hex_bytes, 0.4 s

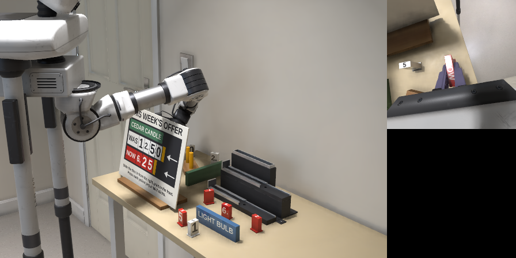R -132 715 1866, -49 81 -32, -54 1 84, 13. Base. Camera 753, 0 31 95, 100 0 0

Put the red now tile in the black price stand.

9605945BF71C7F2941FEF800800800
